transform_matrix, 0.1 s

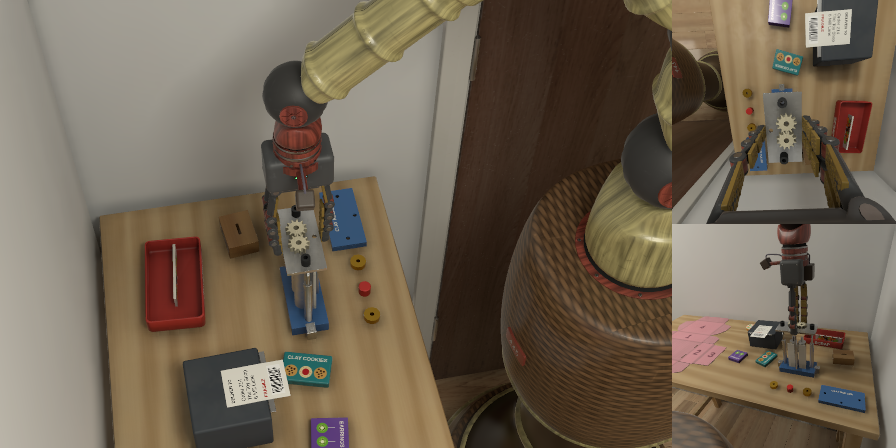R 493 -176 180, 0 0 -100, 99 -14 0, 57. Camera 749 713 1359, -21 -59 -78, -95 32 0
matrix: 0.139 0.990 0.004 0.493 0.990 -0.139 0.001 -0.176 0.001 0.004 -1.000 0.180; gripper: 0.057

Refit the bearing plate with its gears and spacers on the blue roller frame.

matrix: 0.140 0.990 -0.001 0.491 0.990 -0.140 0.002 -0.176 0.002 -0.002 -1.000 0.174; gripper: 0.045
